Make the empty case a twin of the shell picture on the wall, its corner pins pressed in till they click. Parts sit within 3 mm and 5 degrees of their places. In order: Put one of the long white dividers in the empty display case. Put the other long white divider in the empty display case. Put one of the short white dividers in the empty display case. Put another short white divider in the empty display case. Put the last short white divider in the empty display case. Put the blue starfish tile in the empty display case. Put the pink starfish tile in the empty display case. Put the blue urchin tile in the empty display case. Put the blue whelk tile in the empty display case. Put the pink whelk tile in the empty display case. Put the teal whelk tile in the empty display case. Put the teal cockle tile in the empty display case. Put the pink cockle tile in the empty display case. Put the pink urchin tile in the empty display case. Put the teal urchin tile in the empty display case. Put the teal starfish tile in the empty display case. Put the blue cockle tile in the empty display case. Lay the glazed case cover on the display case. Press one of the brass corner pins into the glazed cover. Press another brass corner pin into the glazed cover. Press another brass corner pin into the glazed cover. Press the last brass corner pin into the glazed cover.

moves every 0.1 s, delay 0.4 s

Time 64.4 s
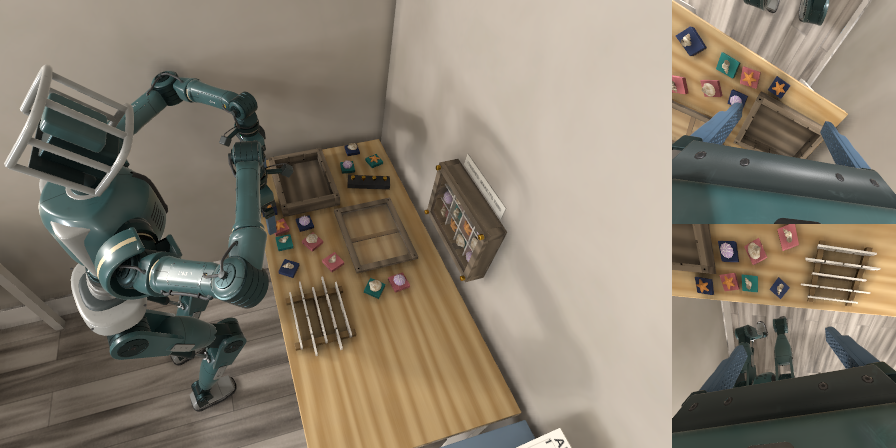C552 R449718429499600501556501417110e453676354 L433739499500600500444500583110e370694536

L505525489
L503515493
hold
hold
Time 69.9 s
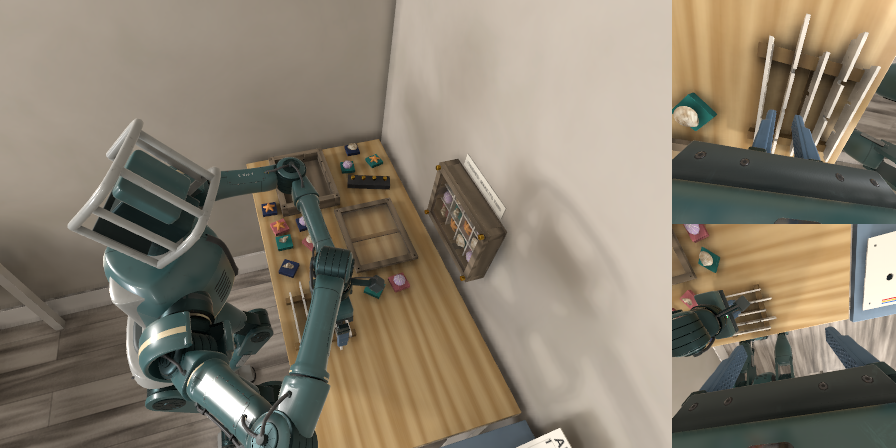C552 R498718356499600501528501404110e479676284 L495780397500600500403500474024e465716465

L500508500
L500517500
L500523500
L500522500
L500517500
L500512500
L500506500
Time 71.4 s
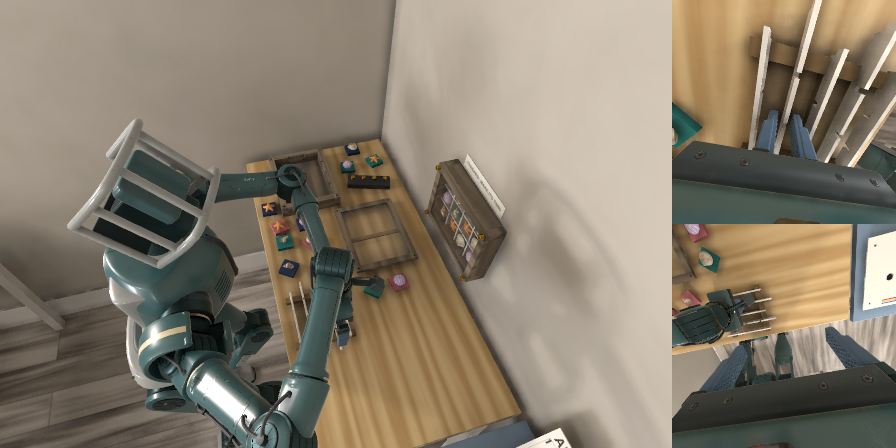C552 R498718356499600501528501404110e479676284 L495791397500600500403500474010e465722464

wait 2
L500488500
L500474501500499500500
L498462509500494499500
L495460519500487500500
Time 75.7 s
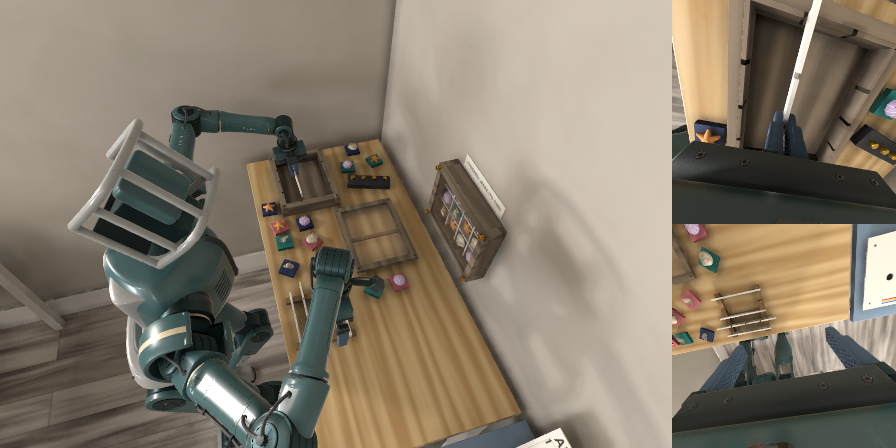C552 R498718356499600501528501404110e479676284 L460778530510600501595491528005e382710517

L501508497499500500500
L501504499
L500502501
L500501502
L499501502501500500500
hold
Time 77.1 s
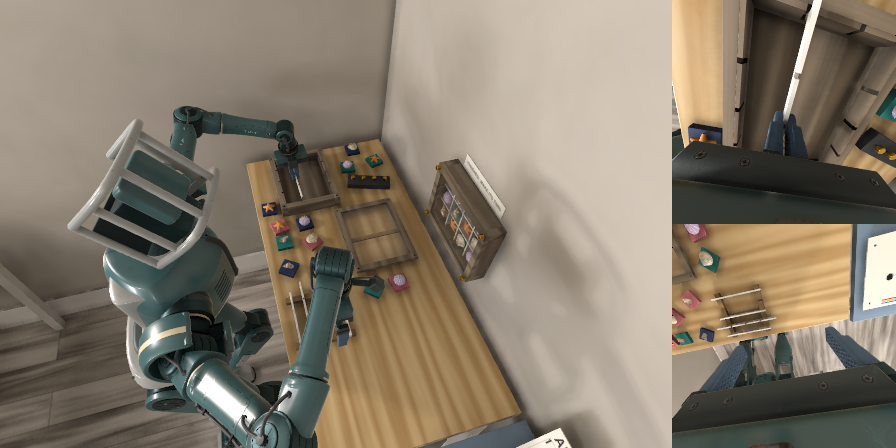C552 R498718356499600501528501404110e479676284 L460782530509600503596491528005e383711517

L500503500
L500503500
L499502499
L497502499
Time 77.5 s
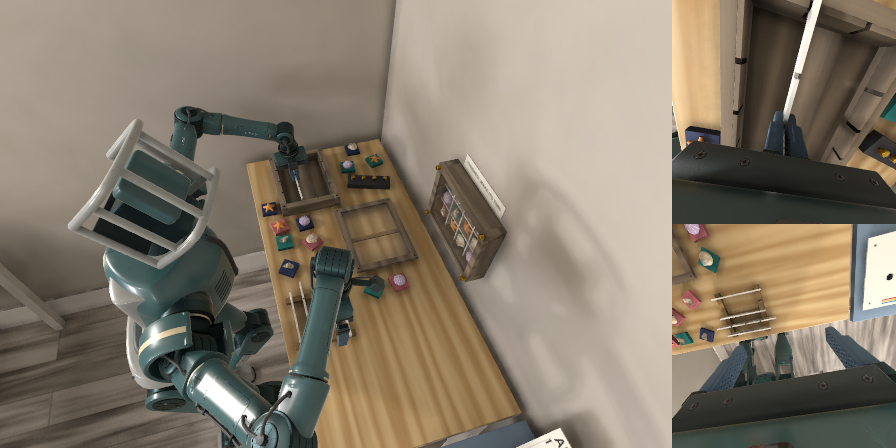C552 R498718356499600501528501404110e479676284 L460784530509600503596491528005e383711517

L496502498
hold
L498501499
L498501499499500501500
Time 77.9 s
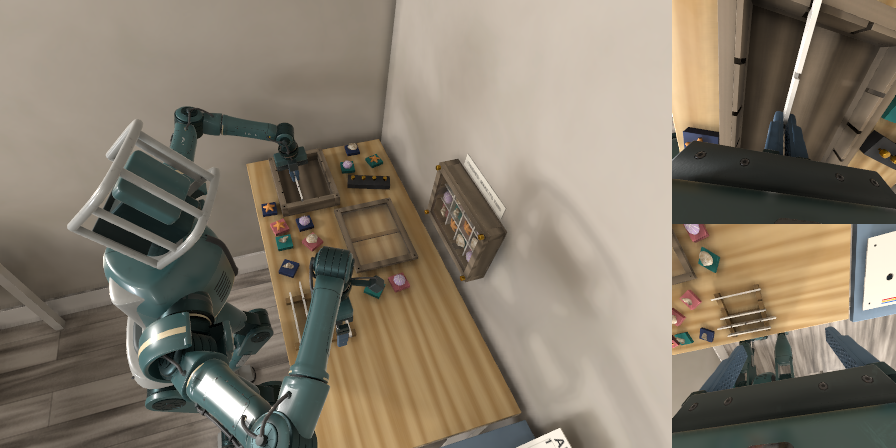C552 R498718356499600501528501404110e479676284 L460784530509600503596490528005e383711517

L498501499498500504500
L498502499497500508500e514500502
L499503500498500508500
L500503500498500505500
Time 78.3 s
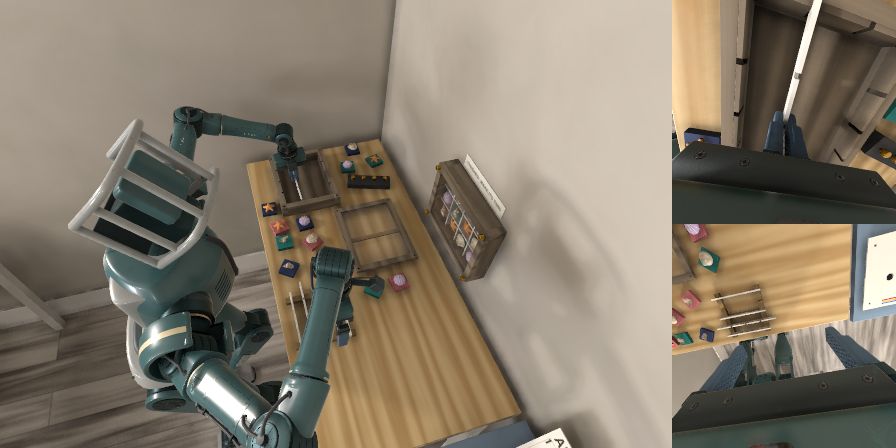C552 R498718356499600501528501404110e479676284 L460785529509600503596490528005e383711517

L501504500
L501505500498500500500
L500505500
L500504500498500500500
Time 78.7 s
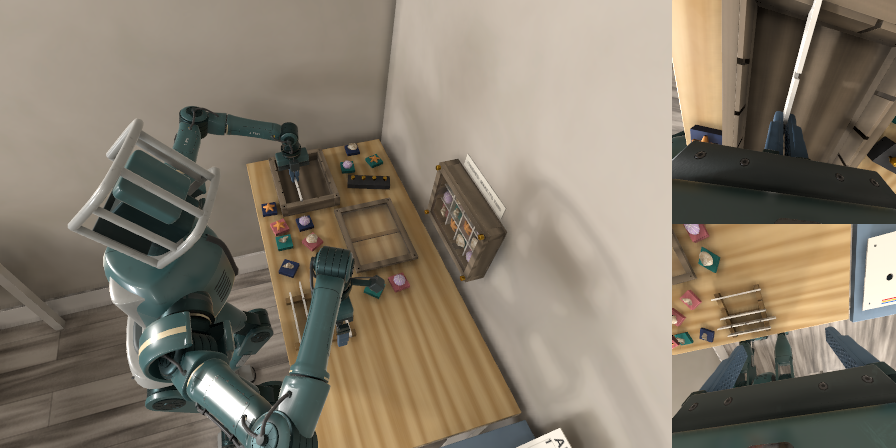C552 R498718356499600501528501404110e479676284 L459786529500600500596500528005e388711517

L500503500
L500501501
L500501501
L500501501501500500500
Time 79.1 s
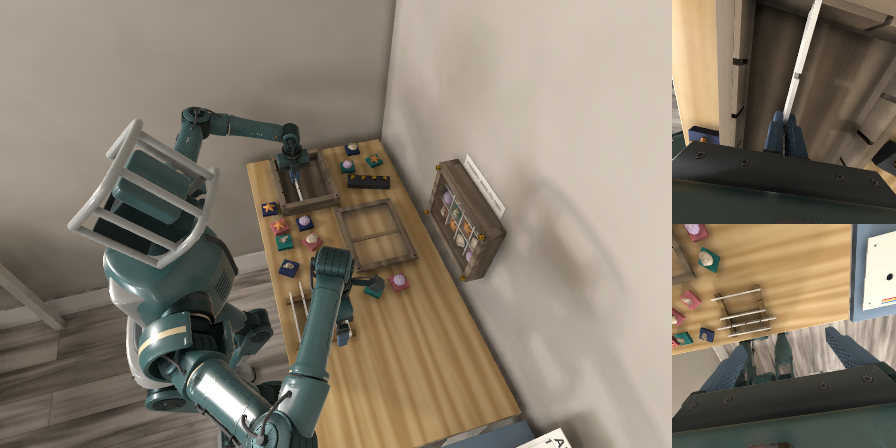C552 R498718356499600501528501404110e479676284 L460788529500600497596501528005e389712517

L500502501502500500500
L500502501503500500500
L500502501
L500502501
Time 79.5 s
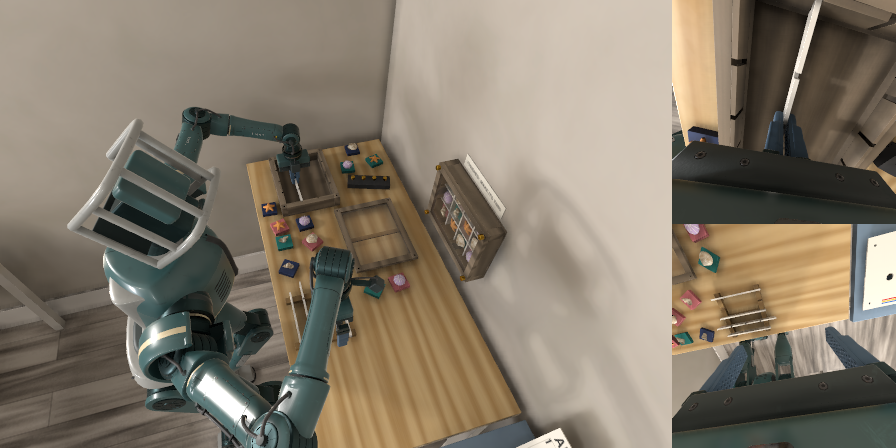C552 R498718356499600501528501404110e479676284 L460788529500600498596501528005e389712517

hold
hold
L501504501
L501507501
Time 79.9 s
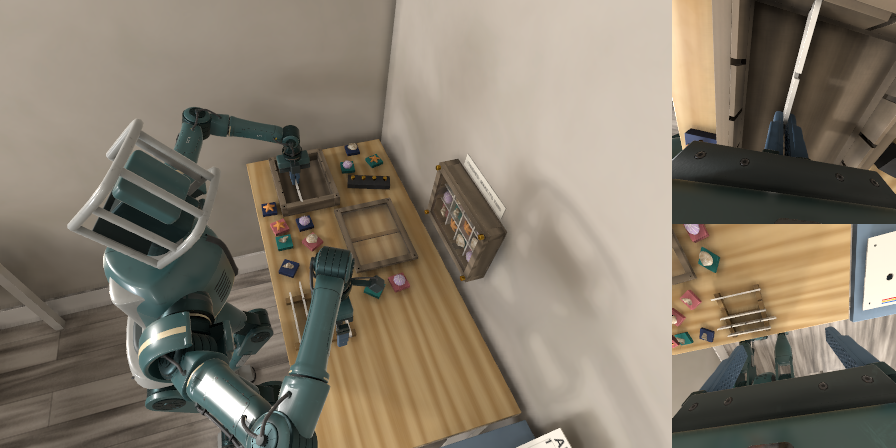C552 R498718356499600501528501404110e479676284 L460789529500600500596500528005e389712517

L500507501
L500506501
hold
hold
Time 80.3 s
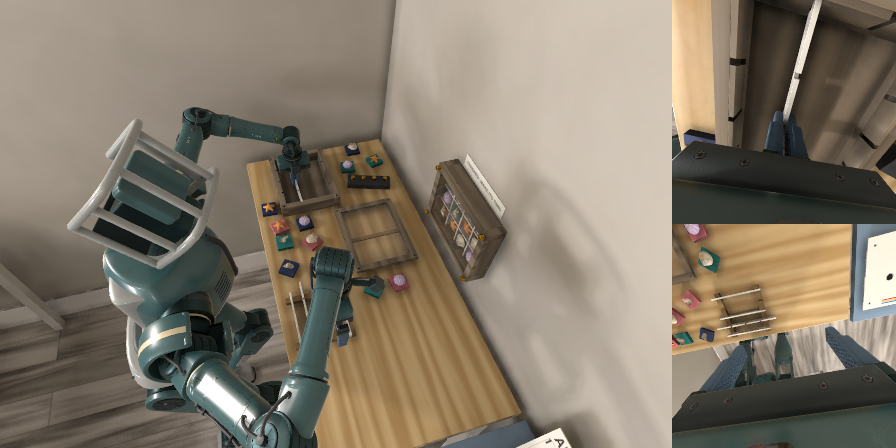C552 R498718356499600501528501404110e479676284 L460790529500600500596500528005e389712517

L500501501500500500515
hold
hold
hold
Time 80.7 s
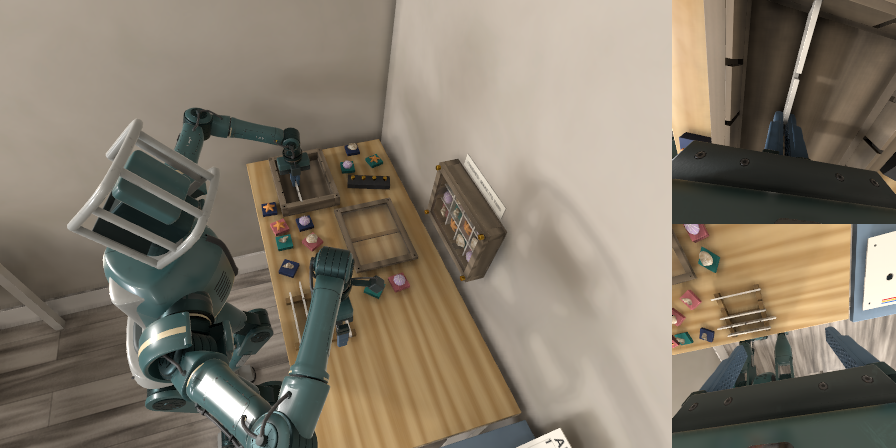C552 R498718356499600501528501404110e479676284 L460791529500600500596500528005e390713517

hold
hold
L501487500
L501473497500501500500
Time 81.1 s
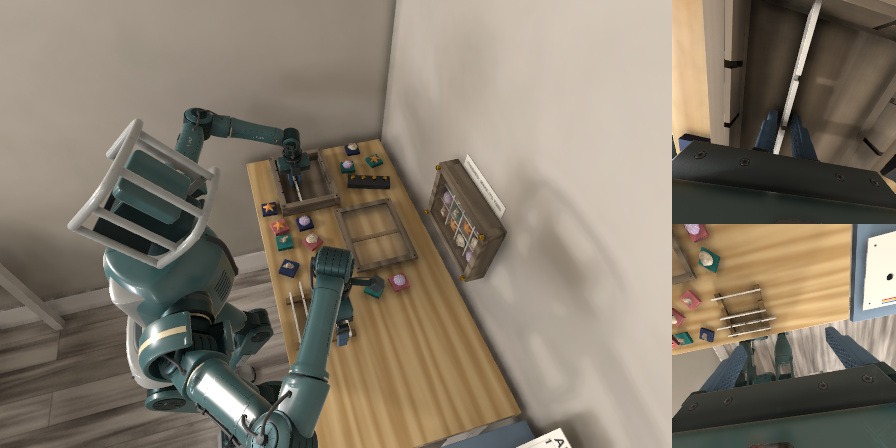C552 R498718356499600501528501404110e479676284 L460791530500600500596500528020e390713517

L502464486500509500500
L503465471500519501504
L505477456500529501500
L507491445500536500500
L507500439499540500500e513500501
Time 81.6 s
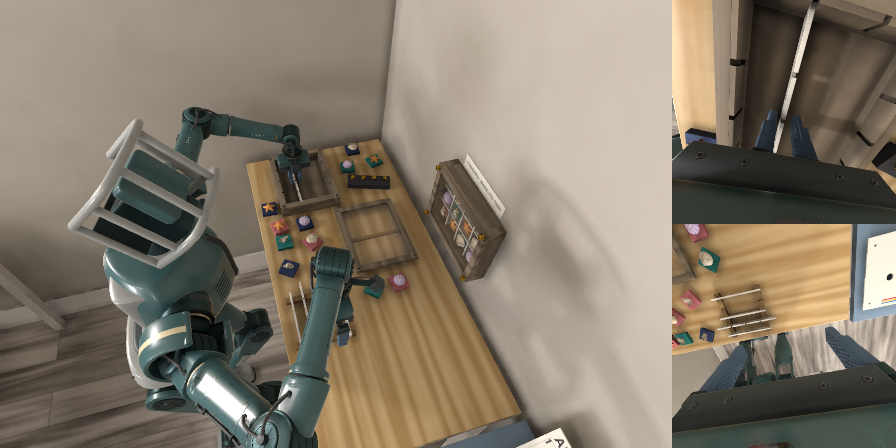C552 R498718356499600501528501404110e479676284 L460784529500600500596500526020e387711517

L507501438499540500500e520500500
L507500439499540500500e523500500
L506501439499540500500e529502498
L507501439500540500500e534503497
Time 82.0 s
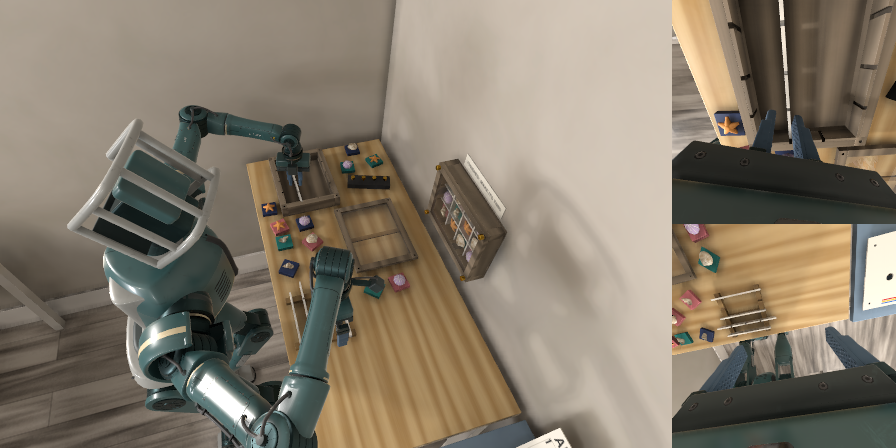C552 R498718356499600501528501404110e479676284 L463776510500600501599500483024e390710517

L507501439500540500500e540504494
L507500439499540500500e545503490
L507500439499540500500
L507500440499540500500
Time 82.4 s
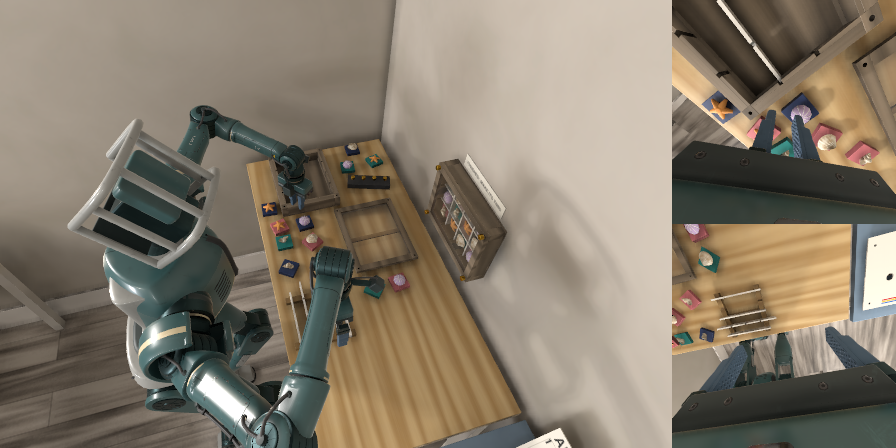C552 R498718356499600501528501404110e479676284 L466777485500600500573500432024e401711517

L507500440500540500500
L507501439500540500500
L507501439499540500500
L507500440499540500500e549500463
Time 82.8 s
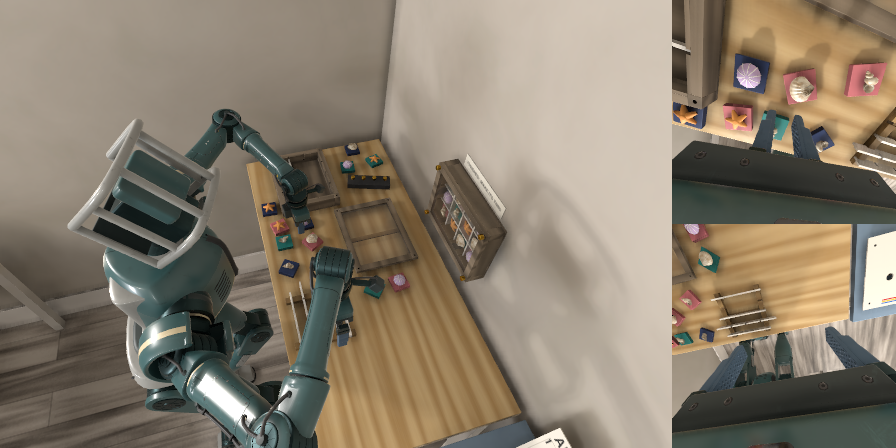C552 R498718356499600501528501404110e479676284 L469777459500600500523500403024e421712512

L507500440499539500500
L507500439500539499500
L507501440499540499500
L507501441499540500500
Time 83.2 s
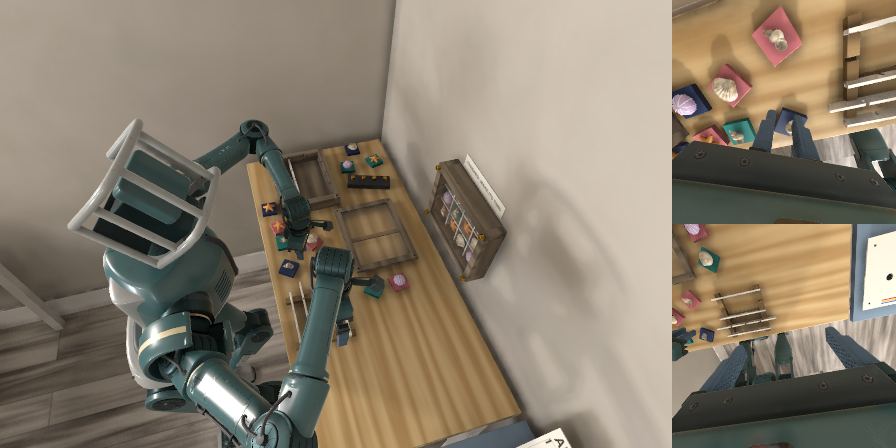C552 R498718356499600501528501404110e479676284 L473777434500600500466500406024e443714499

L506502443500538500500
L505505455500529499500
L503509472499519499500
L502508488499509500500
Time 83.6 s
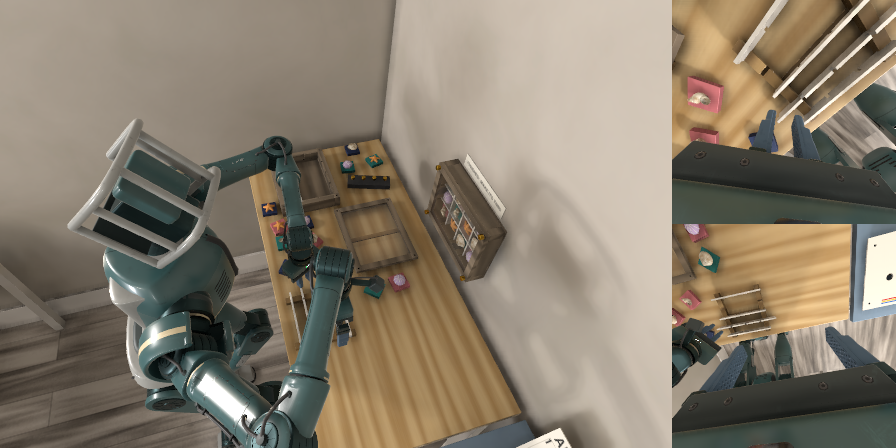C552 R498718356499600501528501404110e479676284 L476777406500600500416500446024e460715479

L501503496
hold
hold
hold
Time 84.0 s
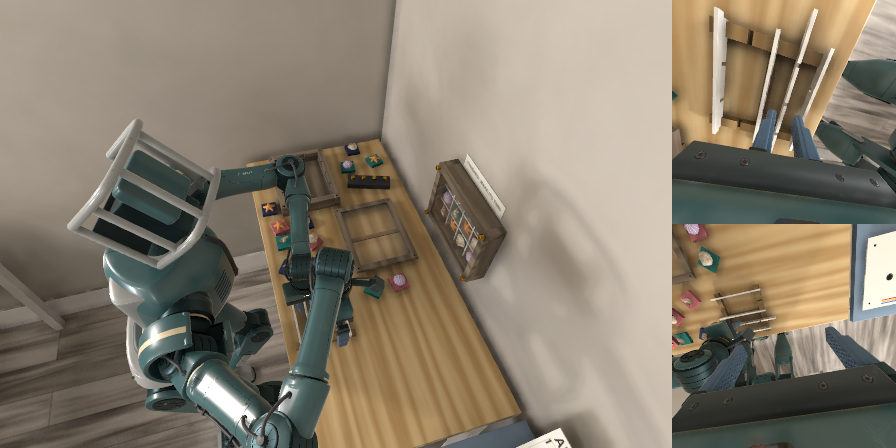C552 R498718356499600501528501404110e479676284 L478780393500600500403500474024e465717466

hold
hold
L501508500
L501517500
L500523500
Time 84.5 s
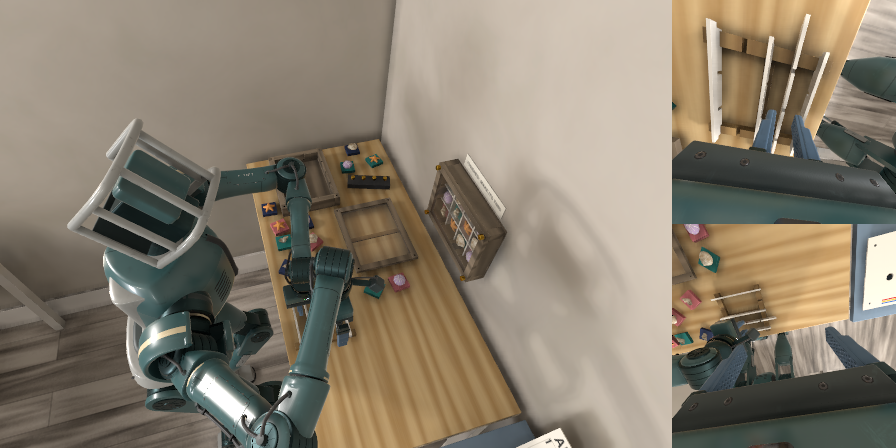C552 R498718356499600501528501404110e479676284 L478780392500600500403500474024e465717466

L500523501
L500518500
L500512500
L500505500
L500502500
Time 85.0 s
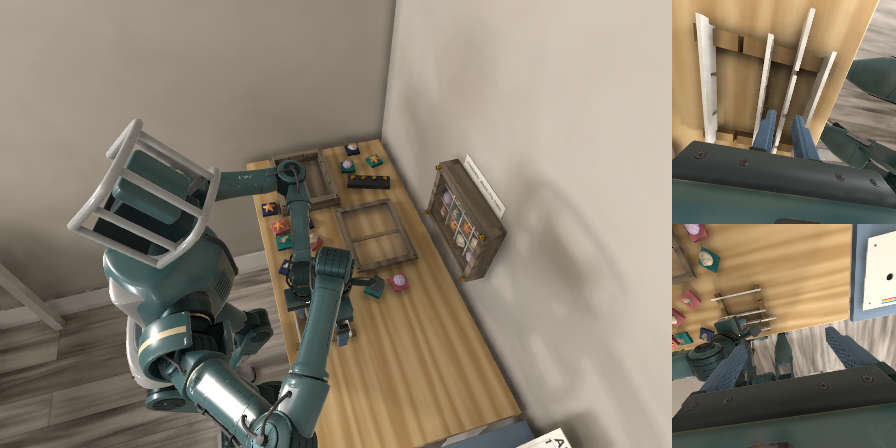C552 R498718356499600501528501404110e479676284 L478787392500600500403500474024e465721465

hold
L500500500500500500476
hold
hold
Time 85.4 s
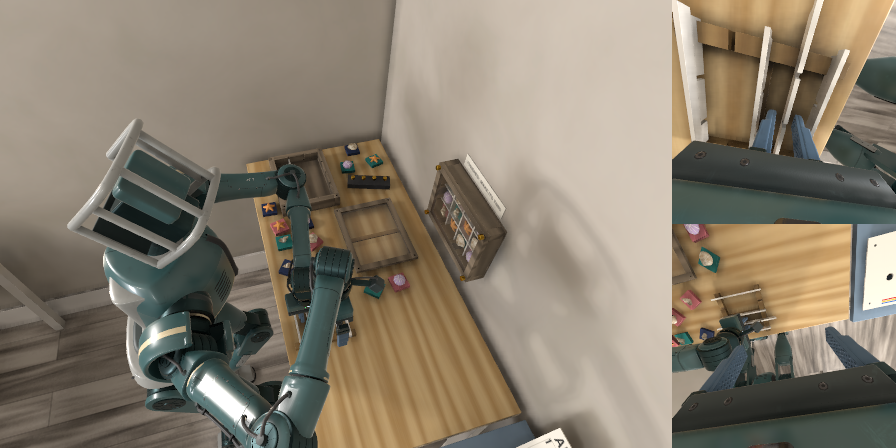C552 R498718356499600501528501404110e479676284 L478791392500600500403500474024e465722465

hold
hold
hold
hold
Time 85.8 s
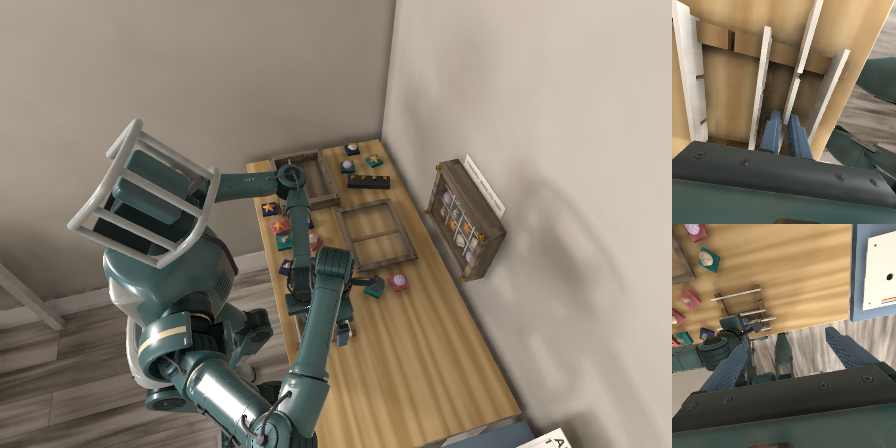C552 R498718356499600501528501404110e479676284 L478791392500600500403500474005e465723465

hold
L500488500
L500474501500499500500
L500462509500494499500
L500460520500488499500
L500472533500479500500
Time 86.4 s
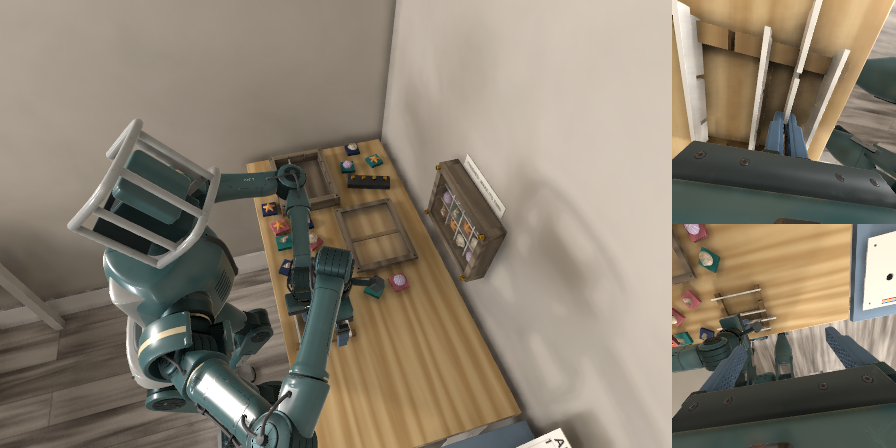C552 R498718356499600501528501404110e479676284 L478790392500600500403500474005e465722465

L499488543500472500500
L499499549500468500500e477495541
L500500550500468500500
L500500549500468500500
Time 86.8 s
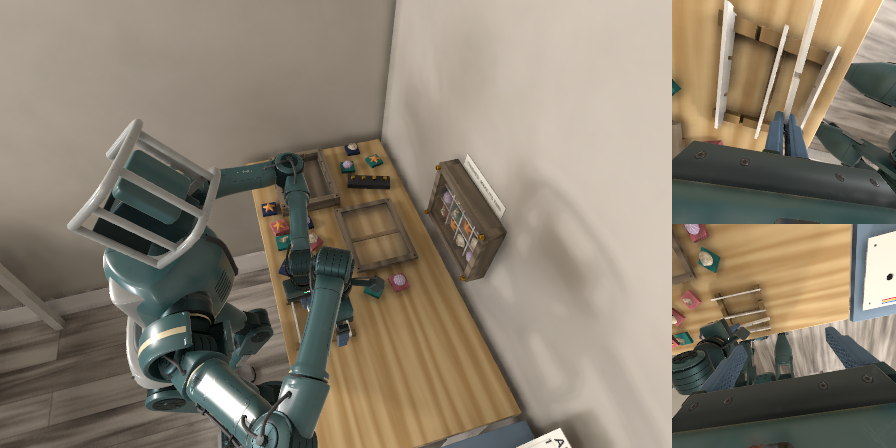C552 R498718356499600501528501404110e479676284 L478775400501600500409501458005e462714473

L499500549500469499500
L499501549500469499500
L499500549499468499500
L500500549499468499500
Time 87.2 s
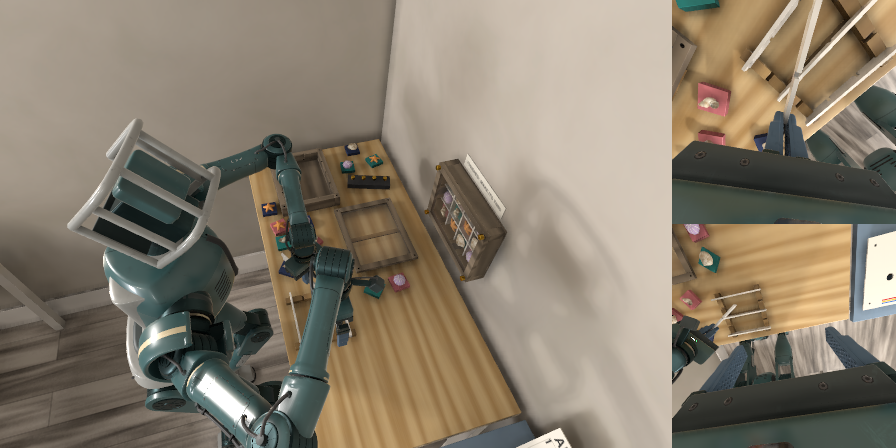C552 R498718356499600501528501404110e479676284 L478775423502600500442501419005e451713491

L500500549499468499500
L500501549499468500500
L499500550499468500500
L499500550499469499500e462495517
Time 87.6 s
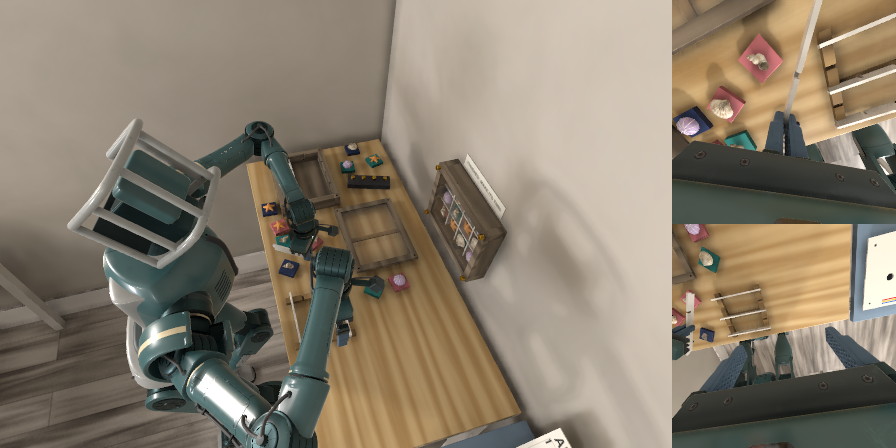C552 R498718356499600501528501404110e479676284 L477775441504600500479501402005e435713504

L500500549499469499500
L500500549499468499500
L500500549499468499500
L500500549499469499500
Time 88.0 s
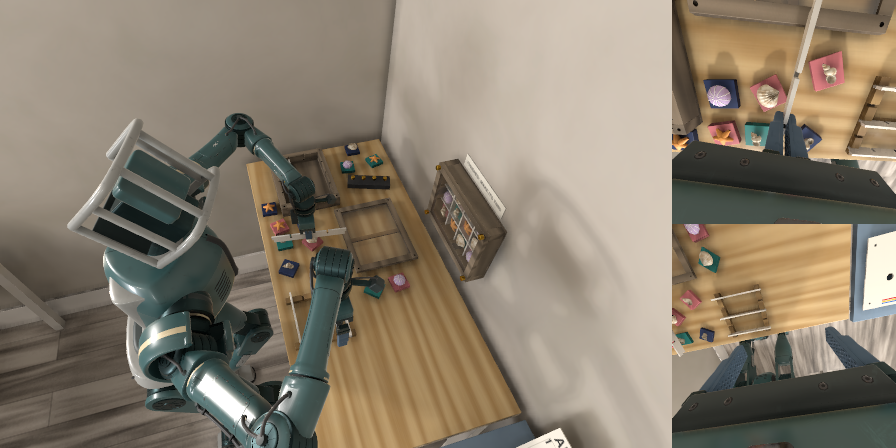C552 R498718356499600501528501404110e479676284 L476775462505600500524499403005e419712513

L500500549498469499500
L500500550498468499500
L499500550498468499500
L499501550498469499500
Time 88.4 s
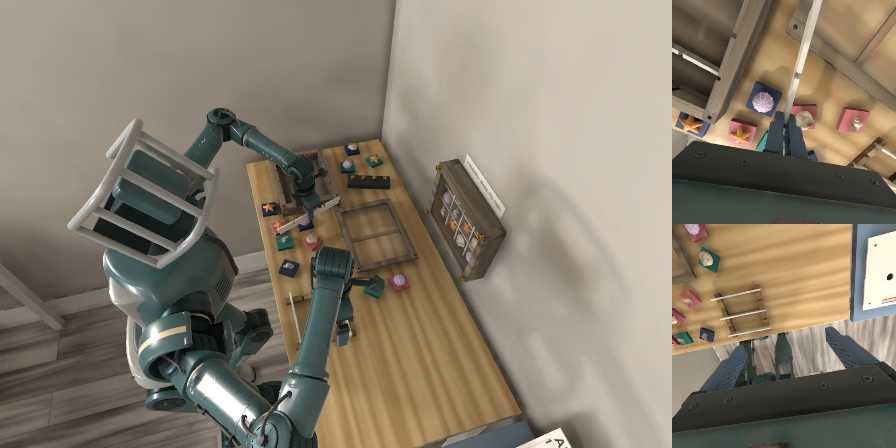C552 R498718356499600501528501404110e479676284 L476775484506600500569496428005e406711516

L499500550498469499500
L500500549498468499500
L500500549498468499500
L499500549498469499500e498496501
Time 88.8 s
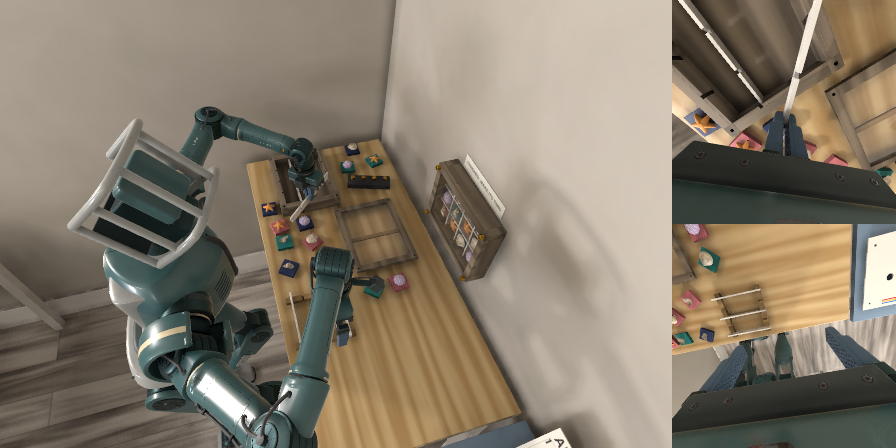C552 R498718356499600501528501404110e479676284 L475775503508600500592493461005e398711517

L499501546498471499500
L500506535499478499500
L500512522499486500500
L500510510500494500500
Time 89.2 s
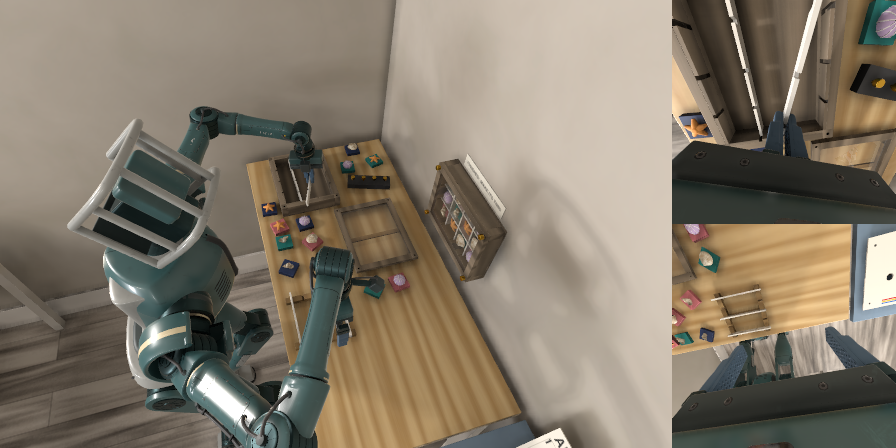C552 R498718356499600501528501404110e479676284 L475775523509600500599491506005e395711517

hold
L500500500500500500500
hold
hold
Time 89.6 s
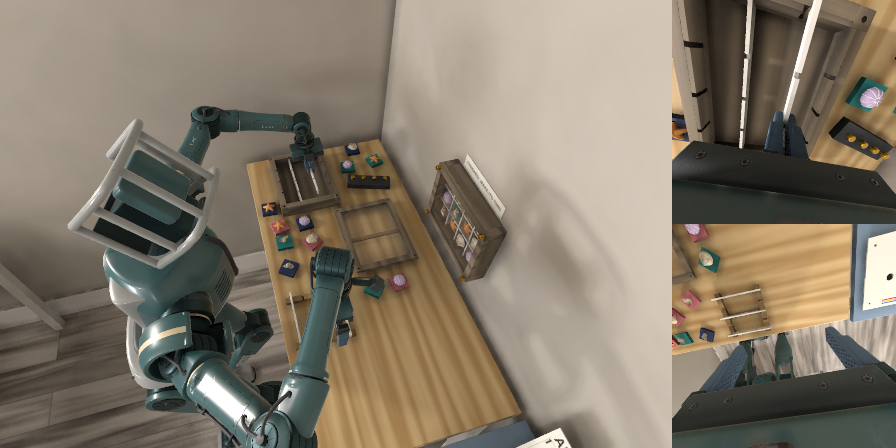C552 R498718356499600501528501404110e479676284 L474778534510600500595491529005e397711517

L500500499
hold
hold
hold
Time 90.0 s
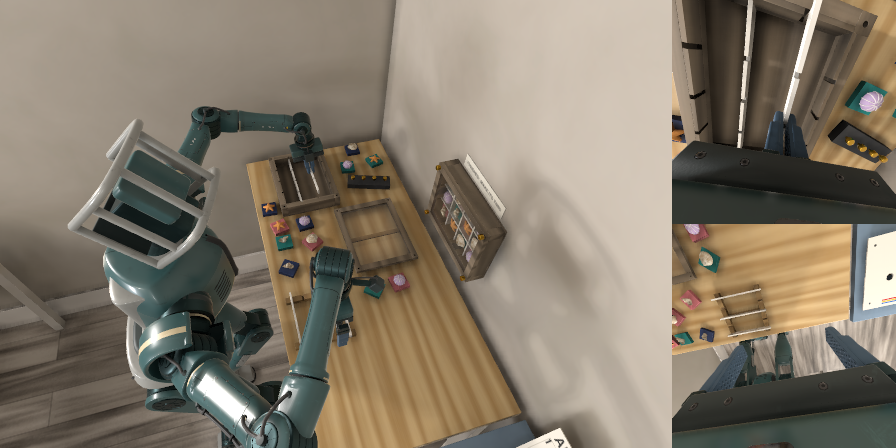C552 R498718356499600501528501404110e479676284 L474778534510600500595491529005e397711517

L500504499
L500508499
L501508499
L500504500
L500502501
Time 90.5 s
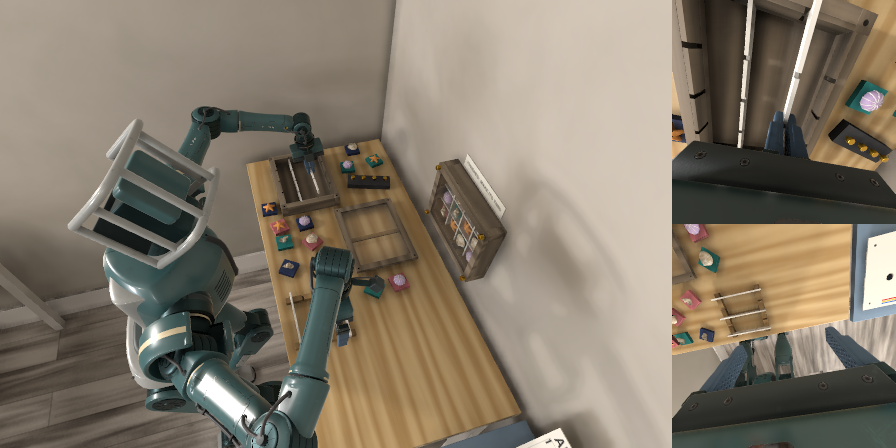C552 R498718356499600501528501404110e479676284 L474779533510600500595491529005e397711517

hold
hold
L500500500501500500500
L500501500502500500500
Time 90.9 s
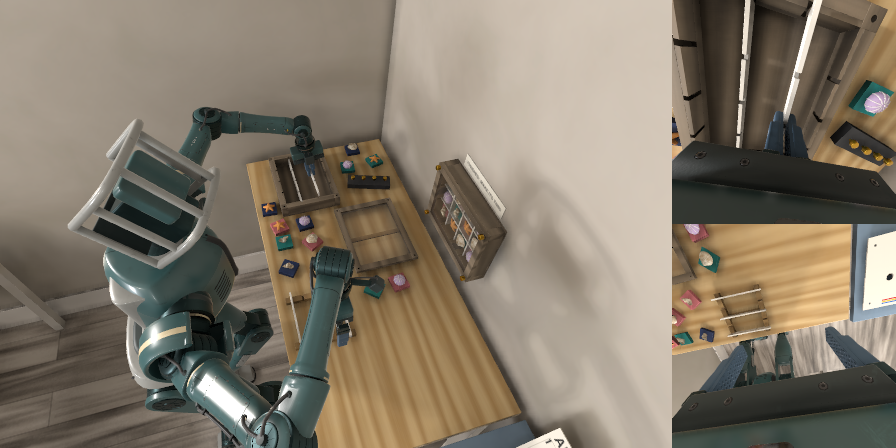C552 R498718356499600501528501404110e479676284 L474781533510600500595491529005e397712517

L500502500502500501500
L500503500
L500503499
L500504500
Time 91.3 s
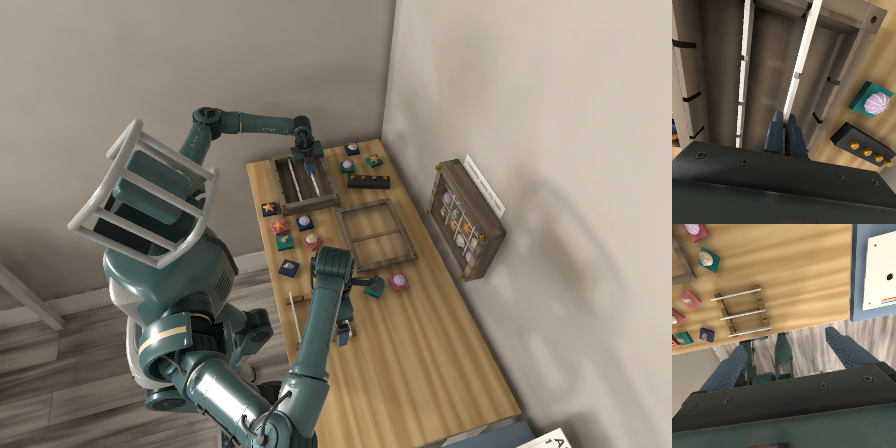C552 R498718356499600501528501404110e479676284 L474781533510600502595490528005e397712517

L500505500
L500506500
L500504500
L500503500
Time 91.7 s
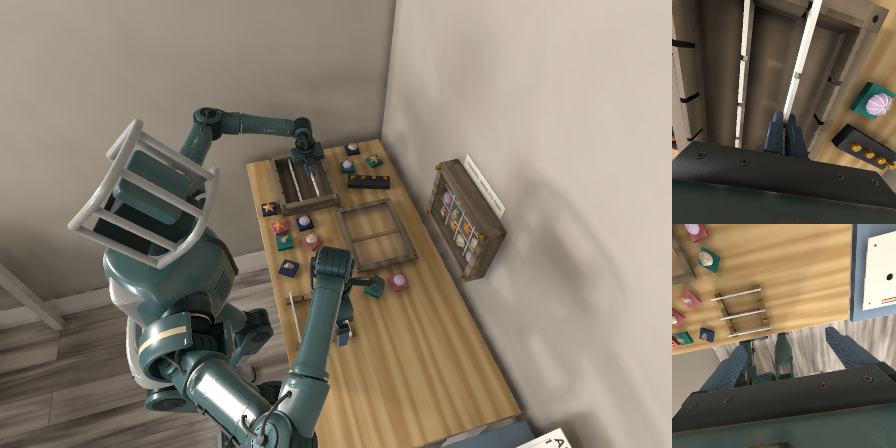C552 R498718356499600501528501404110e479676284 L474783533509600502595491528005e398712517

L500502499
L498502499
L497502499
L496501499500500500500
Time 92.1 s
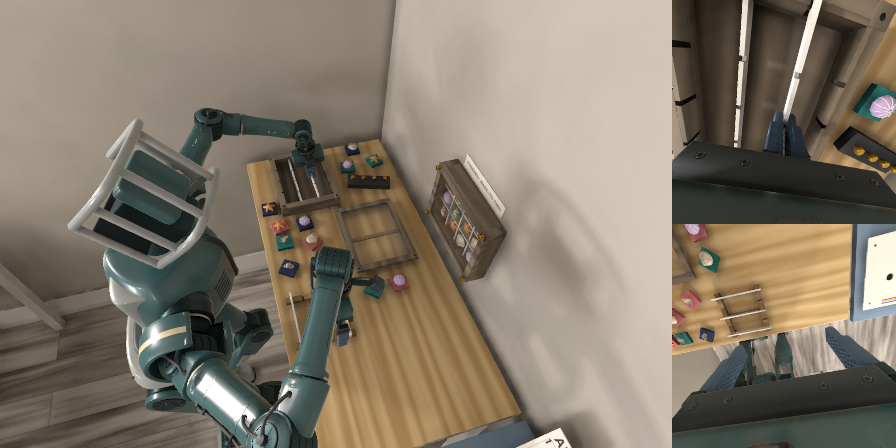C552 R498718356499600501528501404110e479676284 L474784533509600503595491528005e398713517

hold
L498500499
hold
L498501499499500504500
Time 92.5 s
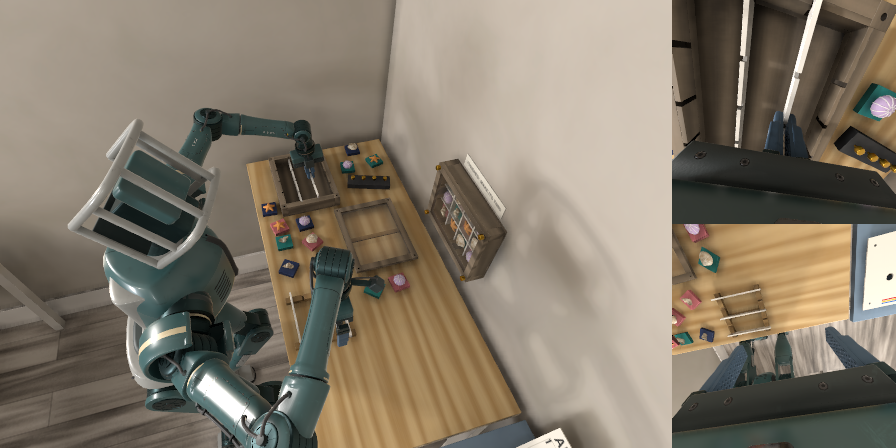C552 R498718356499600501528501404110e479676284 L474785533509600503595490528005e397713517

L499502499498500508500
L500503500498500508500
L500503500498500505500
L501503500498500502500
L501504500498500500500
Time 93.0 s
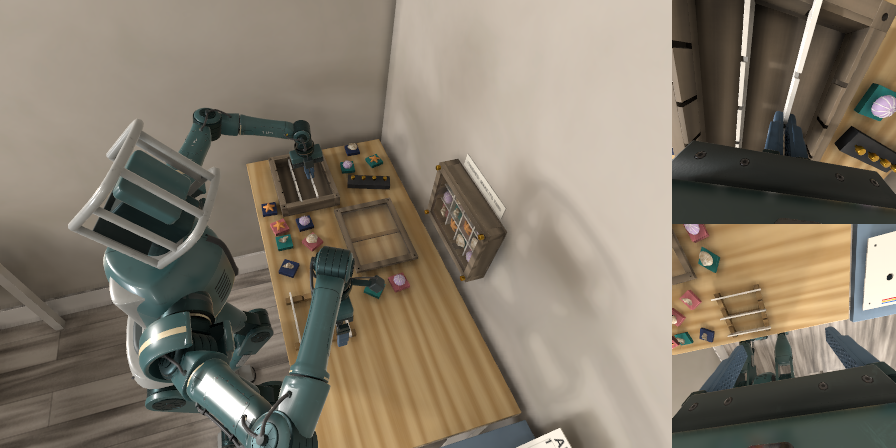C552 R498718356499600501528501404110e479676284 L474785533506600502596493528005e400713517

L501505500
L500505500499500499500
L500504501
L500502502
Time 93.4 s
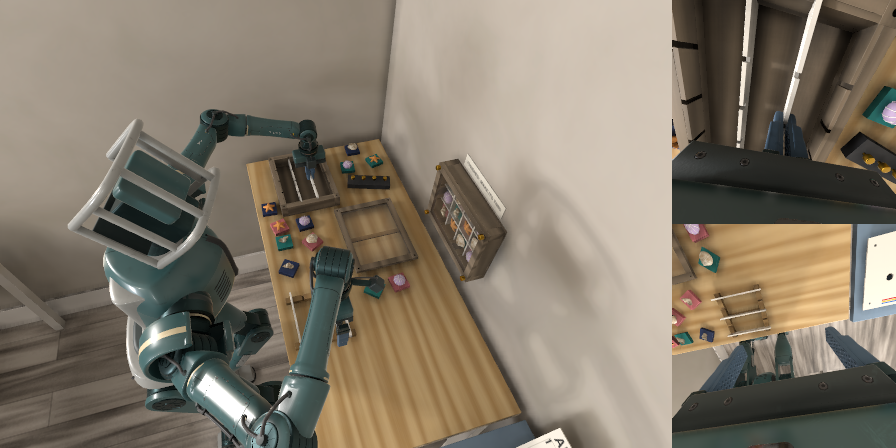C552 R498718356499600501528501404110e479676284 L474786533500600499596501528005e403714517

hold
L500500501501500500500
L500501500502500501500
L501502500
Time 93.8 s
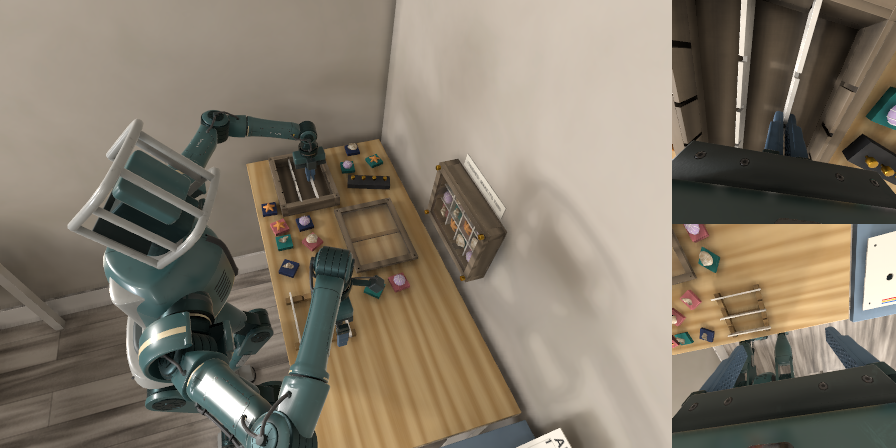C552 R498718356499600501528501404110e479676284 L474788533501600497596500528005e403714517

L501502500502500500500
L501502500501500500500
hold
hold
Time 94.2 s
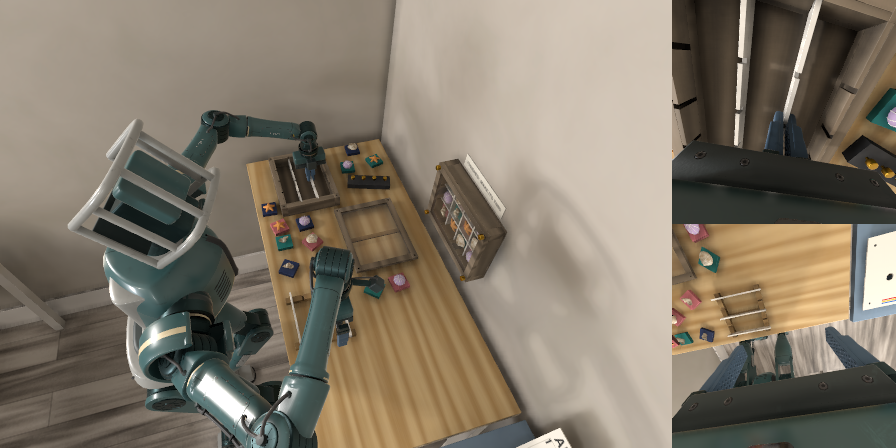C552 R498718356499600501528501404110e479676284 L474788533500600499596501528005e403714516

L501504500
L501507500
L501507500
L501505500
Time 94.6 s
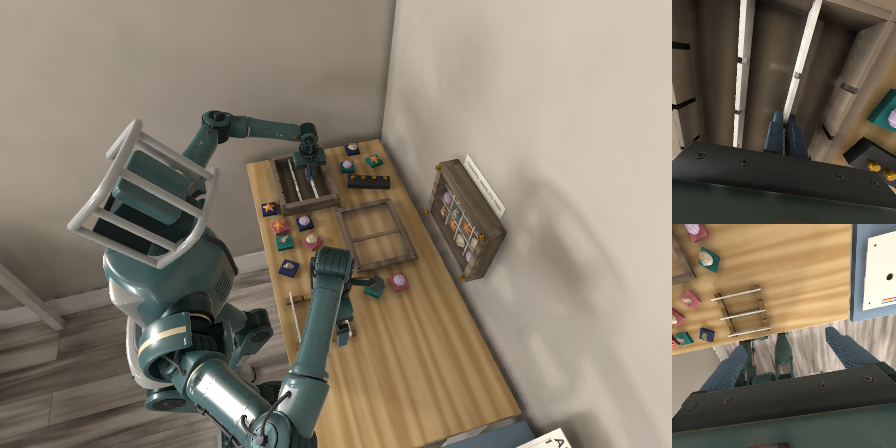C552 R498718356499600501528501404110e479676284 L474789533499600500596501528005e404714516

hold
hold
hold
L501501501500500500515
